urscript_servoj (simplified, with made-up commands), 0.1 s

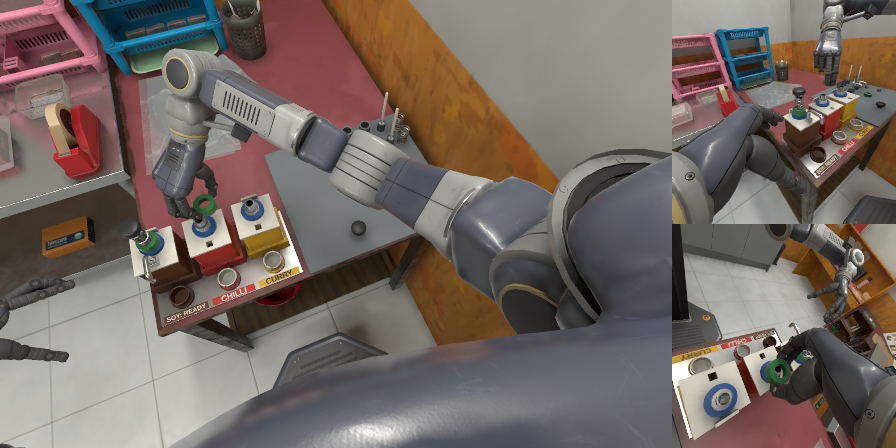R joints -13 59 -37 43 69 -94 -87, 477 104 210, 0 0 -100, -61 79 0, 35, tips 15 19 125, 24 69 126, 6 69 125, -10 42 56, -22 42 51. L joints 97 23 -45 81 79 -102 -50, 350 374 191, 4 -61 -79, -92 28 -26, 96, tips 15 12 123, 21 -106 124, 4 -106 125, -13 -107 122, -28 -104 102. Torso joints 698. Base. Head -22 64. Camera 91 -21 763, 40 -16 -90, -37 -93 0
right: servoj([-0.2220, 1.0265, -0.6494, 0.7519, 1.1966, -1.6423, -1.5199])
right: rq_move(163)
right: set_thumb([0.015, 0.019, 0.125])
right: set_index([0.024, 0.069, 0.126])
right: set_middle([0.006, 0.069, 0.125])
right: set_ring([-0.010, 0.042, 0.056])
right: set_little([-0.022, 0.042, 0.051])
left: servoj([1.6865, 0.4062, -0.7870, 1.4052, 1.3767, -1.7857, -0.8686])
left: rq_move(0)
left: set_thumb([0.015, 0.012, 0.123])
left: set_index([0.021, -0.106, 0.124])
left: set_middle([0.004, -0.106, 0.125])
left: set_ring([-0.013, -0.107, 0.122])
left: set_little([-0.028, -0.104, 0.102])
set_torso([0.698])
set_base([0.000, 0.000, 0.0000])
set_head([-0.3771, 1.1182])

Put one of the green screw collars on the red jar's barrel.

right: servoj([-0.3154, 1.1135, -0.6545, 0.5688, 1.2220, -1.6653, -1.6734])
right: rq_move(203)
right: set_thumb([0.016, 0.033, 0.122])
right: set_index([0.023, 0.061, 0.124])
right: set_middle([0.006, 0.063, 0.123])
right: set_little([-0.021, 0.042, 0.051])
set_base([0.000, 0.000, 0.0001])
